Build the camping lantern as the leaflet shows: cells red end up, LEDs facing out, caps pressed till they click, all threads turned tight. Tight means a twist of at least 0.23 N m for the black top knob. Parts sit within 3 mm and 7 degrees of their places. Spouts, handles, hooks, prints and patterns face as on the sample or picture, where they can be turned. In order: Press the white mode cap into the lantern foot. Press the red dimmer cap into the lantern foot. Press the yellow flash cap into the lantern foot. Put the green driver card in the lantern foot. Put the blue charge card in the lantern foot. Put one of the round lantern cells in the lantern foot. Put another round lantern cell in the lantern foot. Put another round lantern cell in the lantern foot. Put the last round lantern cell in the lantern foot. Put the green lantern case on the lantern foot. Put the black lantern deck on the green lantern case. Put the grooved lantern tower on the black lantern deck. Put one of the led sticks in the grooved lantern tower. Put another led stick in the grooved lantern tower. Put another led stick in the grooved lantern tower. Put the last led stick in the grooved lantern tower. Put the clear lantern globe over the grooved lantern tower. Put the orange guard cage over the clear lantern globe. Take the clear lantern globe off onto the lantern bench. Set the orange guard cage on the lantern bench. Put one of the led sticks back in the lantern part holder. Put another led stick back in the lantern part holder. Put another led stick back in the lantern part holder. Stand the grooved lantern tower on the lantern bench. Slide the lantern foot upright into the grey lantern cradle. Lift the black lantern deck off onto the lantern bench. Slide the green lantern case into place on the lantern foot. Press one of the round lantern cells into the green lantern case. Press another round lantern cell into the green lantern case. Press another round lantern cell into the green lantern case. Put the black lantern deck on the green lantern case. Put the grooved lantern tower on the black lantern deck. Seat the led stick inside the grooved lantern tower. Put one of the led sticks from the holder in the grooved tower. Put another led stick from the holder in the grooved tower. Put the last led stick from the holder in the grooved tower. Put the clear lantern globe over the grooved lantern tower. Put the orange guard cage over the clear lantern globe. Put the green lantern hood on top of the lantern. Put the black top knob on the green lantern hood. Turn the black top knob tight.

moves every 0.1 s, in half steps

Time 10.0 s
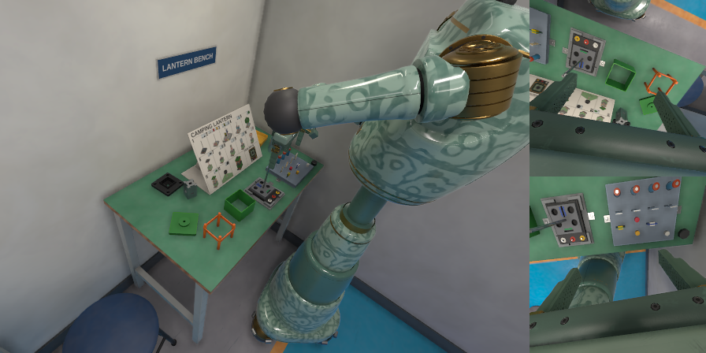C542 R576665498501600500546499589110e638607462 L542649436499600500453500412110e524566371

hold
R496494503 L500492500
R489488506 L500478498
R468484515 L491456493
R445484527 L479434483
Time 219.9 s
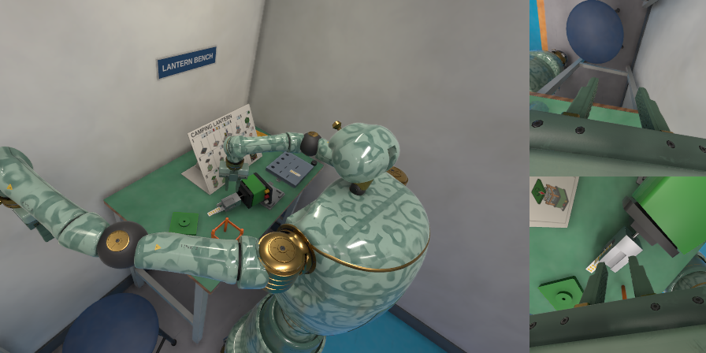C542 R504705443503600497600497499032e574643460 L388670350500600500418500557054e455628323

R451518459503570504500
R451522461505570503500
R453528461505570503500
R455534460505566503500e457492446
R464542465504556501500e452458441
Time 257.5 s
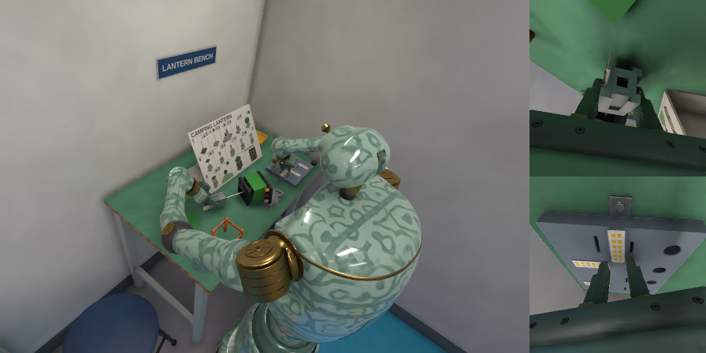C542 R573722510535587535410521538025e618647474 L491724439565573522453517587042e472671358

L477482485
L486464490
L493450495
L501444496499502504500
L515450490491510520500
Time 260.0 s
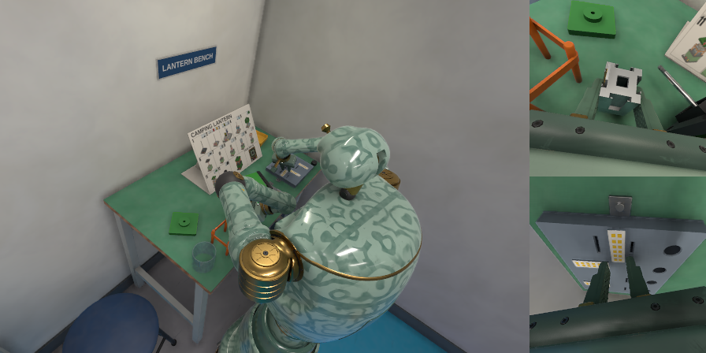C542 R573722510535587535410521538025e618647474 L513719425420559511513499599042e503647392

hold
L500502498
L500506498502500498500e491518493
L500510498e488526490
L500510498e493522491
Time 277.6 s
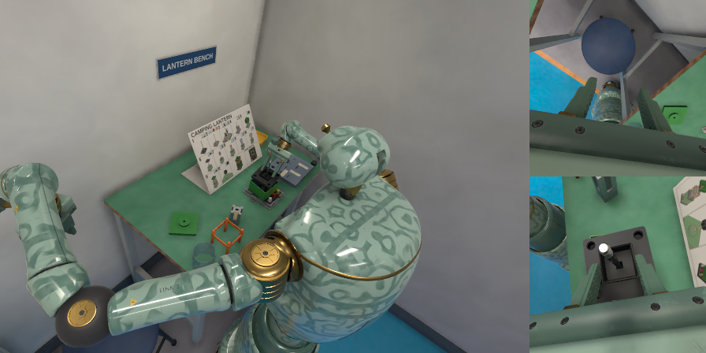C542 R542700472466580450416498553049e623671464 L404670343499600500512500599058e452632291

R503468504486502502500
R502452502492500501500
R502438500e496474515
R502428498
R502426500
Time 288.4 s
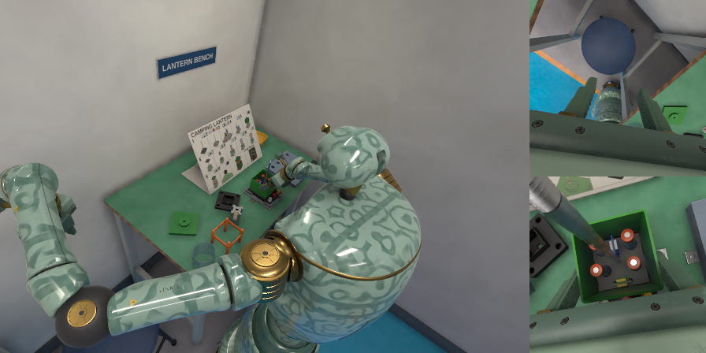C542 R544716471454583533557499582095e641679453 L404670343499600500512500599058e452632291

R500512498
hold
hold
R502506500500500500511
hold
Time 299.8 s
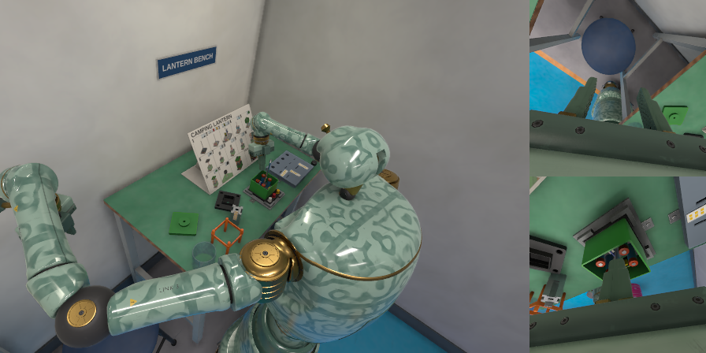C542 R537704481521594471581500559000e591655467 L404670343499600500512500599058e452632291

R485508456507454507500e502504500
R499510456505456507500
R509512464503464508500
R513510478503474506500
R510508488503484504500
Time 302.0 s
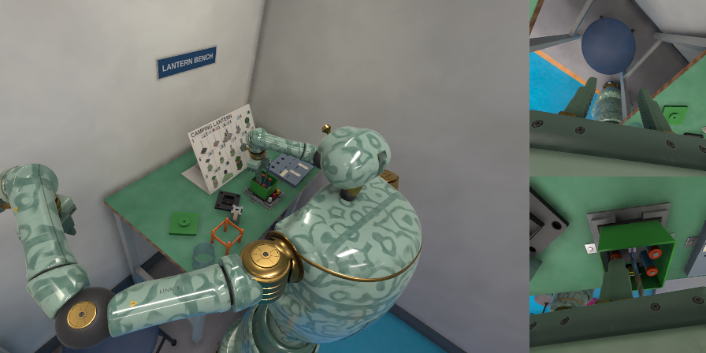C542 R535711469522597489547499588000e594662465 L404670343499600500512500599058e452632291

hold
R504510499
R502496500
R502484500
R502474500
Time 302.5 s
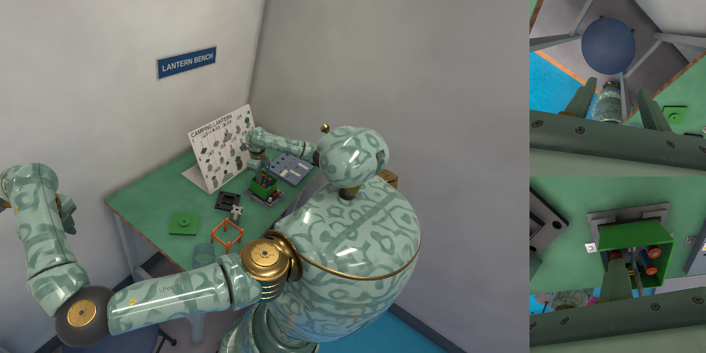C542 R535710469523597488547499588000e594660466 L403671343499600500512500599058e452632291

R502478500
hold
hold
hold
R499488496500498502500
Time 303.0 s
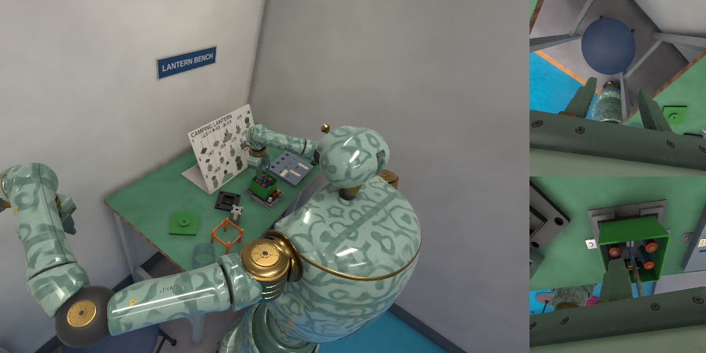C542 R535707469523597489547499588000e594658467 L404670343499600500512500599058e452632291

R493476493503496506540e502496500
R475476484509490519540
R455482471515482534540
R439492457519476548530
R427498448519472558500
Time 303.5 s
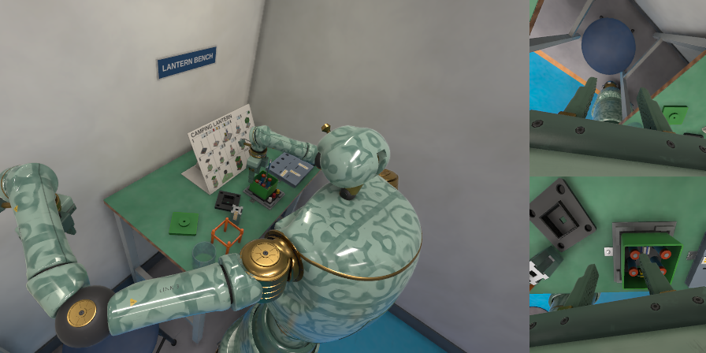C542 R526703463500600501535499594065e596664464 L404670343499600500512500599058e452632291

R422508443516472562500
R422520443514472563500
R432542450511474555500
R445558458507478547500
R467562473505486530500
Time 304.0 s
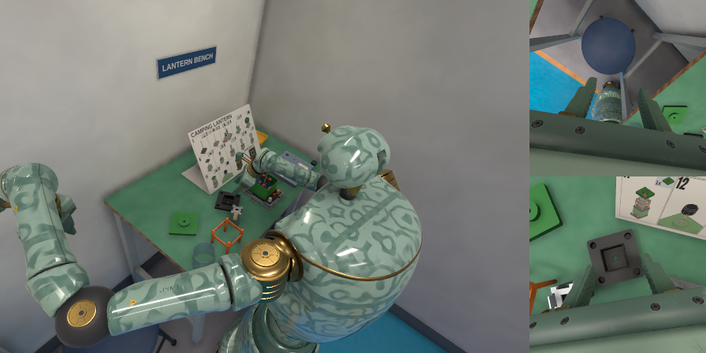C542 R507711450450586506511500599065e603687448 L404670343499600500512500599058e452632291

R486556488502494514500
R495538497
R500520498
R502508498
hold
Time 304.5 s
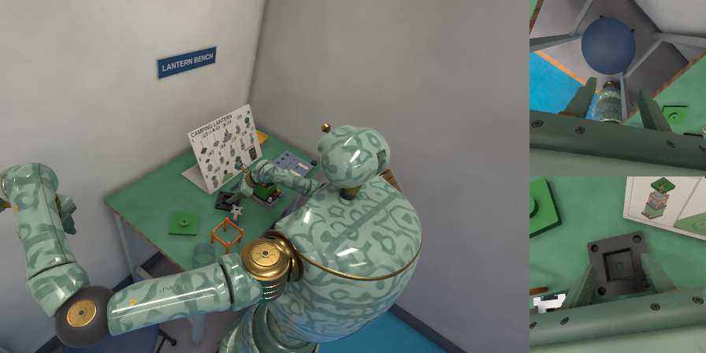C542 R505720448445583506509499600065e605691444 L404670343499600500512500599058e452632291

hold
hold
R502512500
R502522500
R502526500
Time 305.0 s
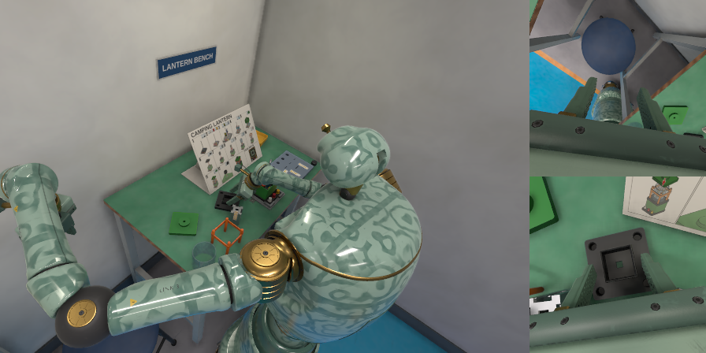C542 R505723448445583506509499600065e606692444 L404670343499600500512500599058e452632291

R500524500500500502500
R500514500
hold
R502500500
R502500500500500500480
hold
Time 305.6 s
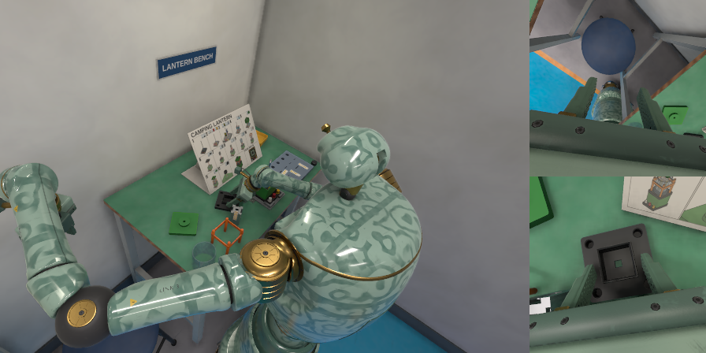C542 R505726448444583506509499600051e607693443 L404670343499600500512500599058e452632291

hold
R500498500
hold
R500498498500500500493
R500498498500500500504
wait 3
R502500500
hold
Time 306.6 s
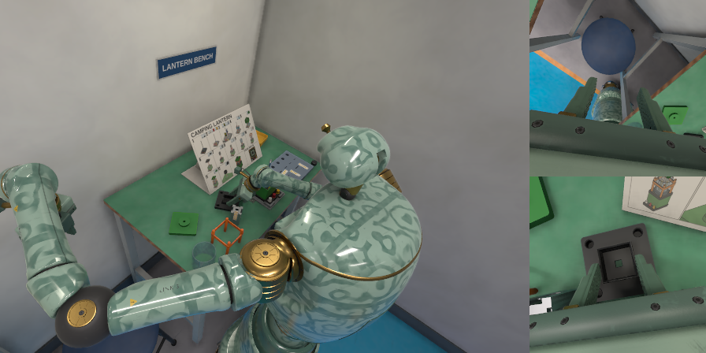C542 R505726448444583506509499600049e607693443 L404670343499600500512500599058e452632291

hold
hold
R500484500
R500466500
R502438500
R502414500
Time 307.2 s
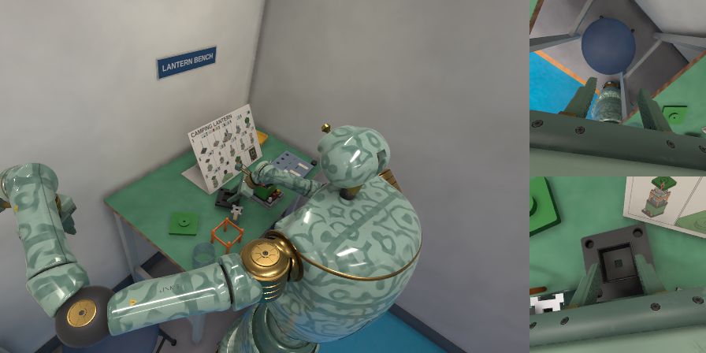C542 R505721448444583506509499600049e606691445 L404670343499600500512500599058e452632291

R502398500
R504392501e468466531
R509390505500502500500e471460533
R516390510500506500500e476452540
R529394518500512498500e487444547
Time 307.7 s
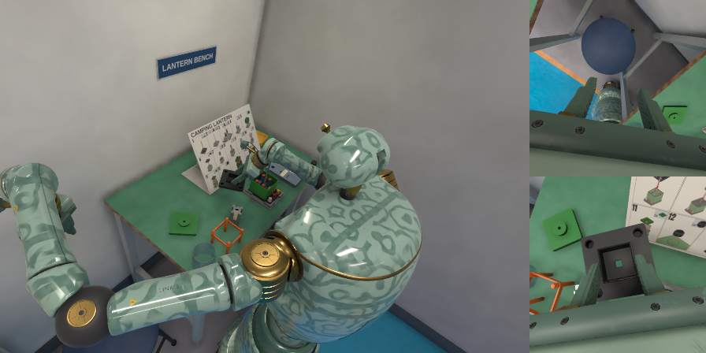C542 R507690449444582507511499599049e599681454 L404670343499600500512500599058e452632291

R540402526500516498500
R556412536500522500500
R571426544500528500500
R583448552500532500500e563448541
R590468559500536500500e578460531
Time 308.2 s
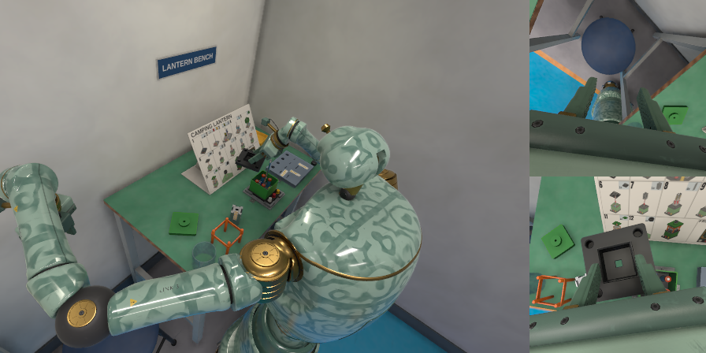C542 R523668459446582519533499594049e608665467 L404670343499600500512500599058e452632291

R592490559500538498500e588474519
R587506553500536498500e588484507
R567520538498526500500e570500495
R540526524500516500500e547512489
R518524511e523514490
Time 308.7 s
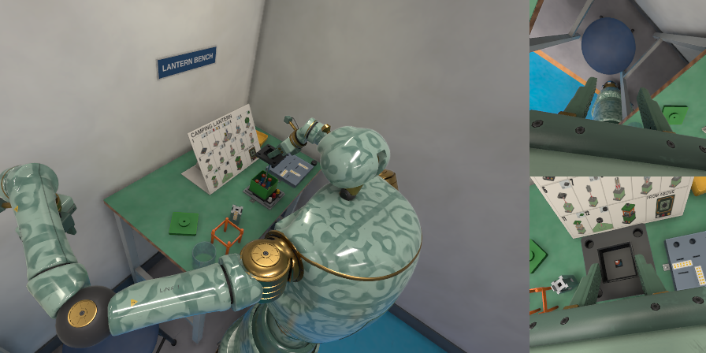C542 R542670471453582532557500582049e628663467 L404670343499600500512500599058e452632291

R507516503
hold
R500500500
hold
hold
R502506500498500500500
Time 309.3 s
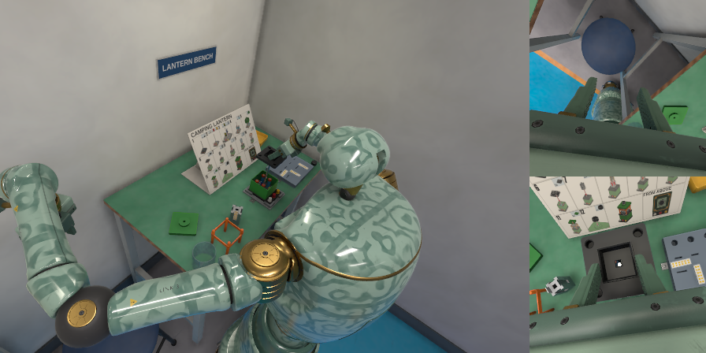C542 R543672472454582533557500582049e629664467 L404670343499600500512500599058e452632291

R502514500
R502526500
R500538498
R500554498
R502564500
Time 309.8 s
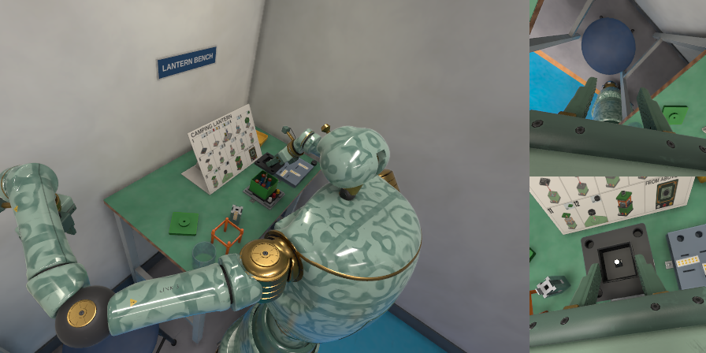C542 R543684472454583532557500582049e631670463 L404670343499600500512500599058e452632291

R502568500e517544465
R500568500
R500566500
R502558500
R502542498
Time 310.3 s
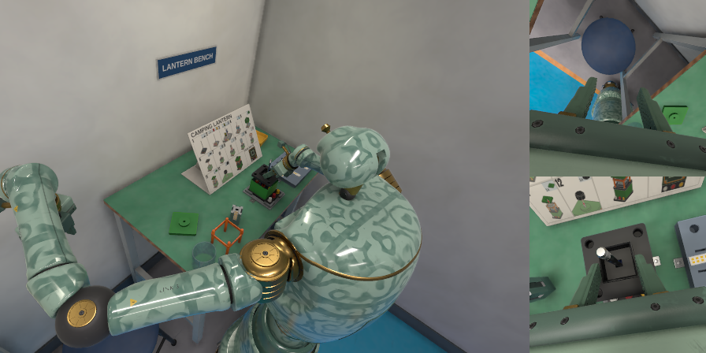C542 R543701472454583532557500582049e636680454 L404670343499600500512500599058e452632291

R502526498
hold
R500502500
hold
hold
R500504500
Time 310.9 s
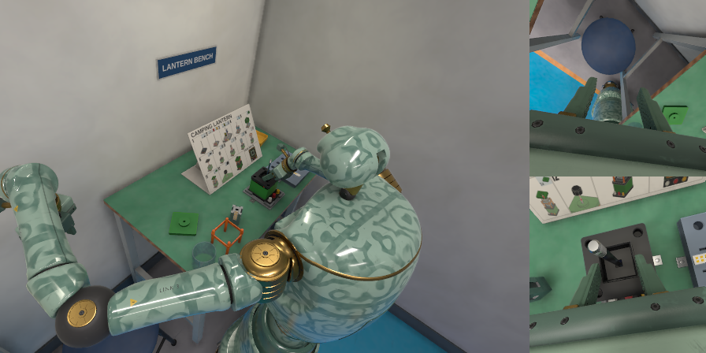C542 R543704472454583532557500582049e637681453 L404670343499600500512500599058e452632291

R500510500500502500500
R502512500
R502512500
hold
hold
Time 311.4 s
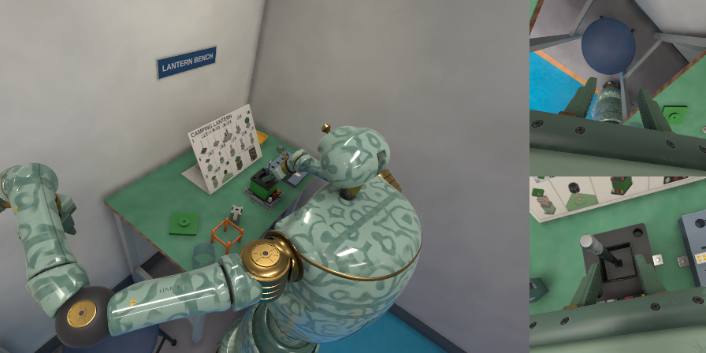C542 R543706472454583533558499582049e637682452 L404670343499600500512500599058e452632291

R500504500
hold
hold
hold
R500502500500500500511
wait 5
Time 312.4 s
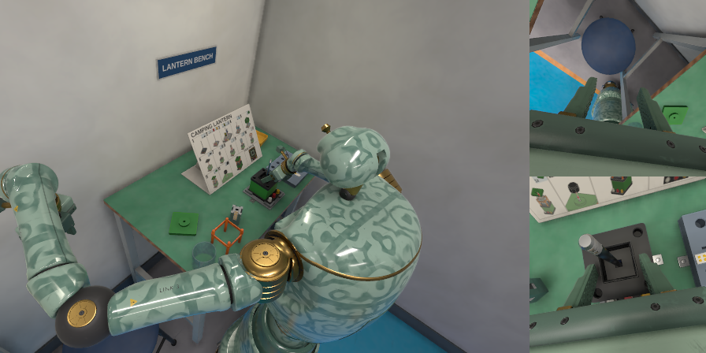C542 R543706472454583533558499582060e637682452 L404670343499600500512500599058e452632291

R500488498
R502474498
R504464499
R507462493500498500500
R518472475500492498500
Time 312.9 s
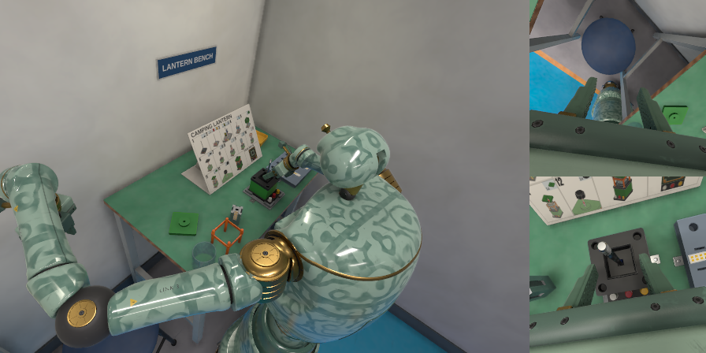C542 R544699470454583532557499582060e637680454 L404670343499600500512500599058e452632291

R530484457497482496497
R527490439497468494500
R511490429497452492500
R486492435496440490500e483496511
R463496445496436490500
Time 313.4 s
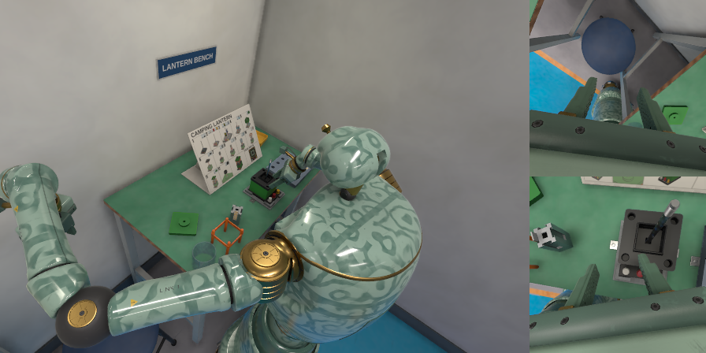C542 R547696456451586514526499597057e640676456 L404670343499600500512500599058e452632291

R450496453498434488500
R449496455500432488500
R451500457500432490500
R451502457500434490500e418500507
R453502459503434491500e413500501
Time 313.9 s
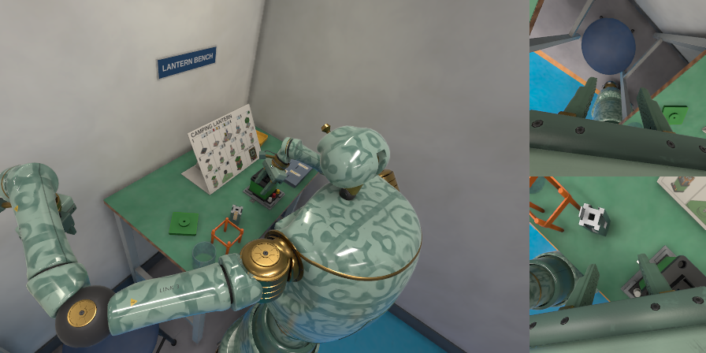C542 R531696442463591483458500591057e620676461 L404670343499600500512500599058e452632291

R455504458507434491500e415496499
R457506458507434493500e414492495
R459508458507434493500e418490490
R459514458509434495500e418492482
R459518458510436496500e421494476
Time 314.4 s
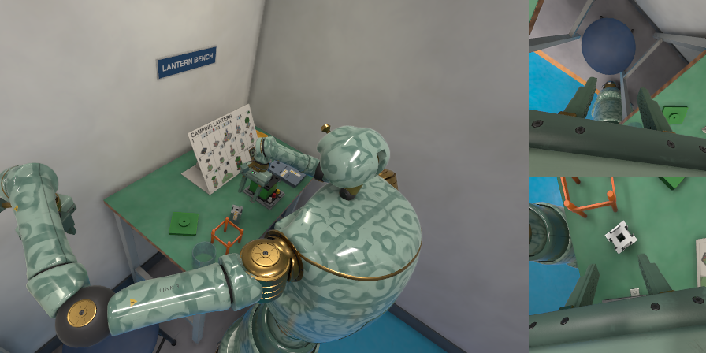C542 R521699432483595473415500553057e596674459 L404670343499600500512500599058e452632291

R464526461510440496500e430502468
R469534466510446498500
R478538477506462499500
R490538487504482499500
R497528494502494502500
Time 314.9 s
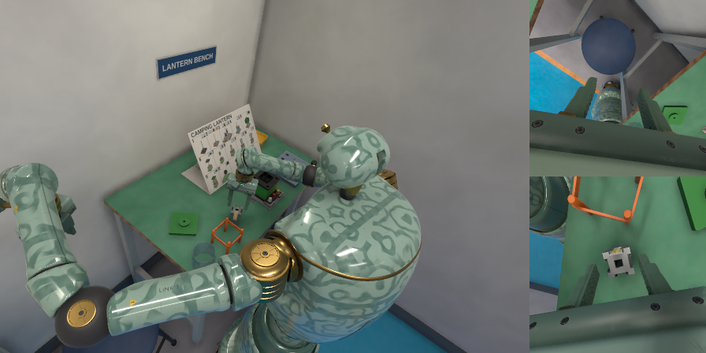C542 R513709424497597475401501514057e583676451 L404670343499600500512500599058e452632291

R500516500
hold
hold
hold
R502506500
R502516500
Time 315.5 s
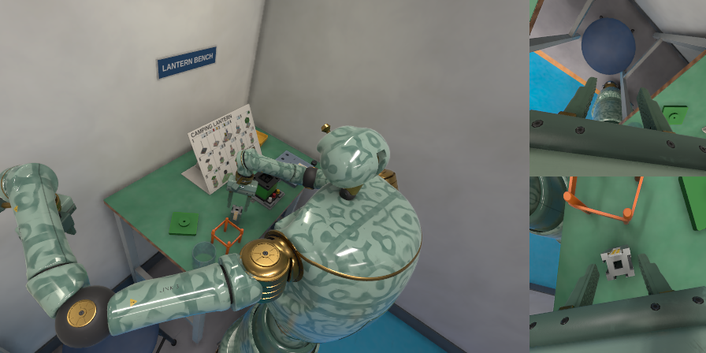C542 R513711424496597475401500514057e584678449 L404670343499600500512500599058e452632291

R500524500
R500528498
R502526500
R502520500
Re500510490
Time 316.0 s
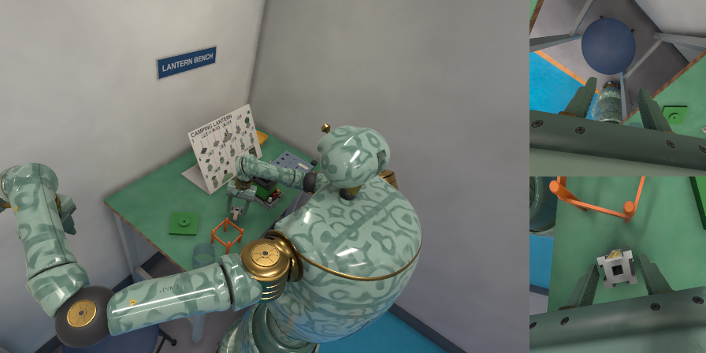C542 R513718424496597475401500514057e585682446 L404670343499600500512500599058e452632291

R500502500500500500500
hold
R502498500500500500482
hold
hold
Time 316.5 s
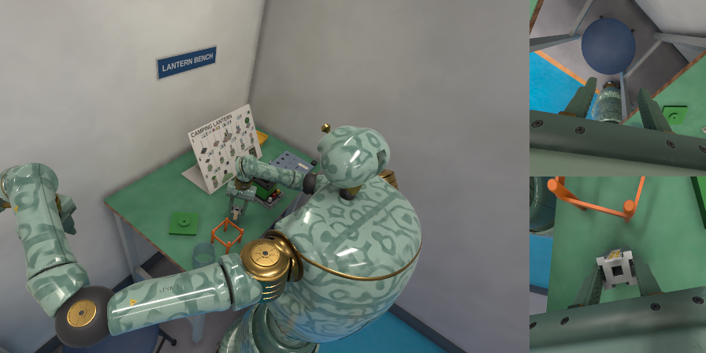C542 R513718424497597475401500514043e585683446 L404670343499600500512500599058e452632291

hold
R500500500500500500496
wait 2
R500486500
R500468500
R502440500
R504414501500502500500
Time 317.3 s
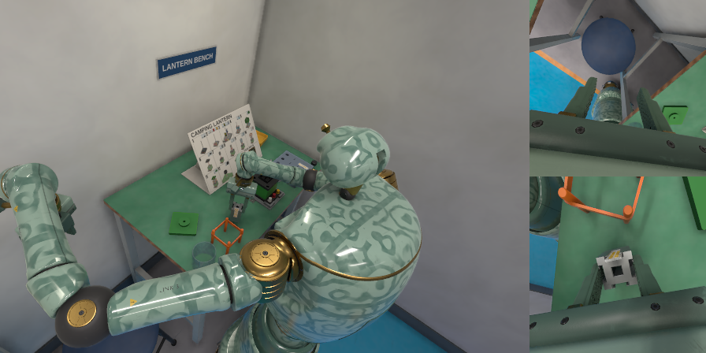C542 R513711425496597475401500514043e584678449 L404670343499600500512500599058e452632291

R505398505500508498500e485434545
R508392511500514498500
R511392517498522500500
R516392524498530500500
R522398535500544498500e523420545
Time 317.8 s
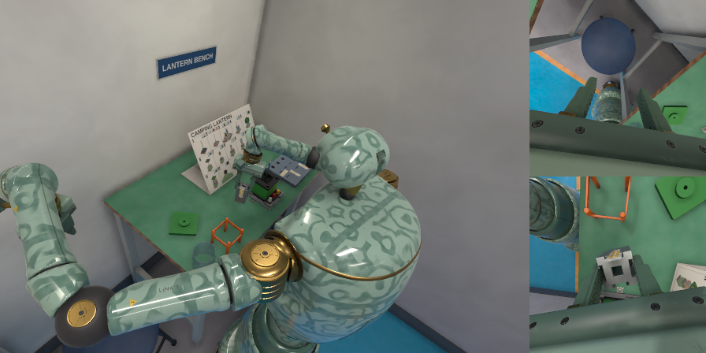C542 R515686427493597475404500527043e584658462 L404671343499600500512500599058e452632291

R525404545500556498500
R528420550500562500500
R529434554500568500500
R531450556500570500500
R533462556500568500500e558460521
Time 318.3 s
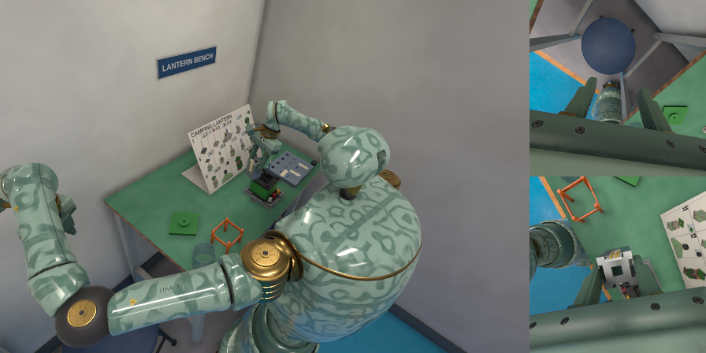C542 R523663442480597484438500579043e597639472 L404670343499600500512500599058e452632291

R533472558500568500500e555470516
R531478558500570500500e552470512
R533484558500570500500e552472510
R535492557502570500500
R533498558502570500500
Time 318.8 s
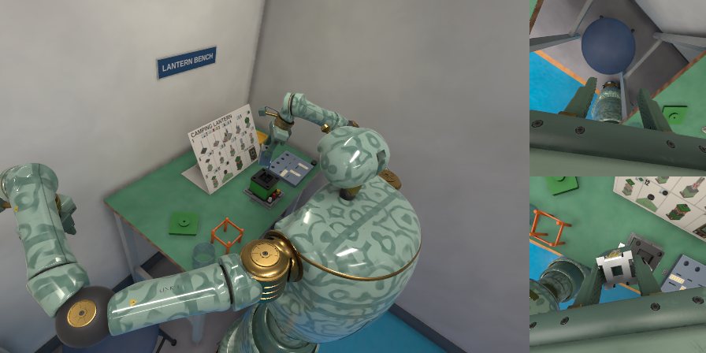C542 R531658456474596498493500600043e611632475 L404671343499600500512500599058e452632291

R533502556500568500500
R535508553500566500500
R532514550500560500500
R524520537500542500500
R515522520500526500500
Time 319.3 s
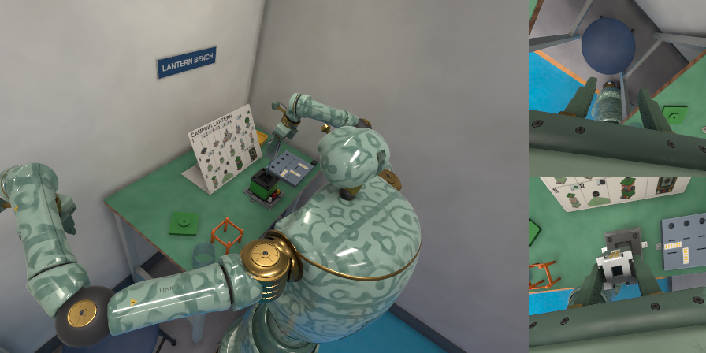C542 R540661472478596514553500585043e621628475 L404670343499600500512500599058e452632291

R507518507500512500500
R502512502
hold
hold
hold
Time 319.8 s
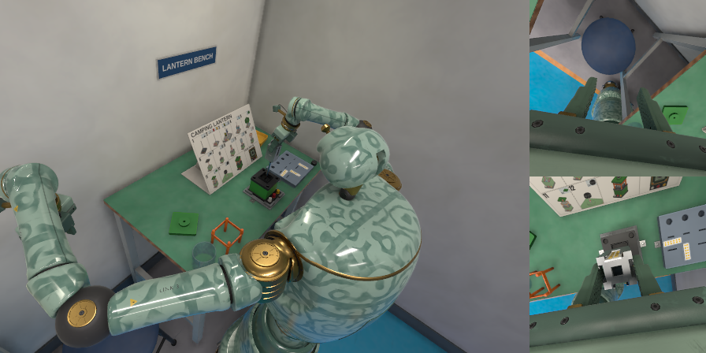C542 R541664473478596515558500582043e622630475 L404670343499600500512500599058e452632291

hold
hold
hold
R502500498
hold
R500498498
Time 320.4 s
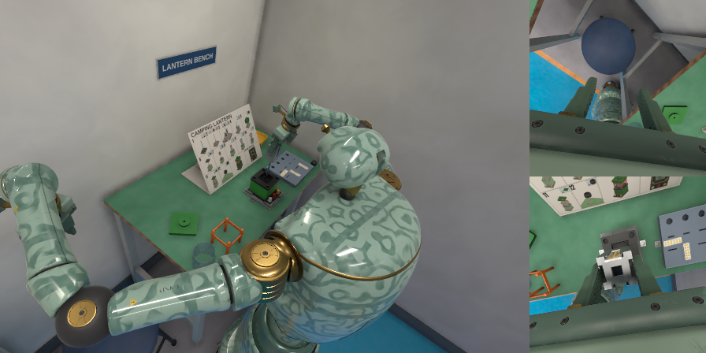C542 R541664473478596515557500582043e622630475 L404670343499600500512500599058e452632291

hold
hold
R502506498
R504516497502502502500
R502530500e506526499
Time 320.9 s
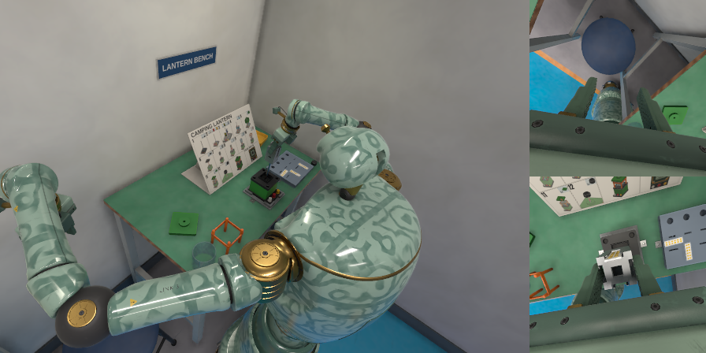C542 R541667472478596516558500581043e623631475 L404670343499600500512500599058e452632291

R500542500500500500500e506534499
R500556500e504538497
R502566500
R502568500
R500562498
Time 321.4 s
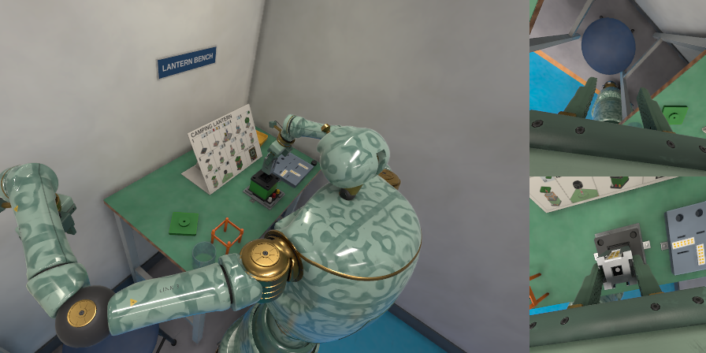C542 R541684473479596516558499582043e624641474 L404670343499600500512500599058e452632291

R500546498
R500528500
R502512500
hold
hold
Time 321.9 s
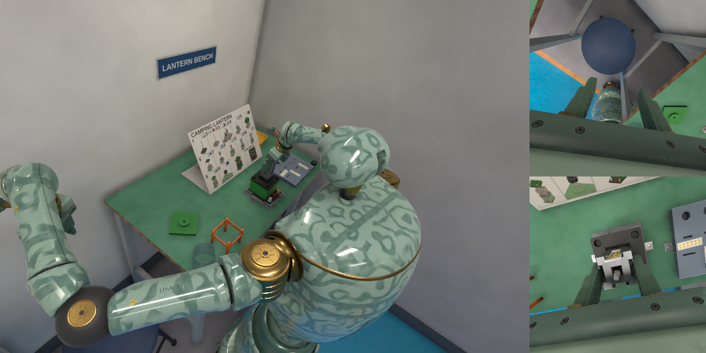C542 R541690473478596516558499582043e624645474 L404670343499600500512500599058e452632291

hold
R502506500
R502514500
R502524500
R502528498
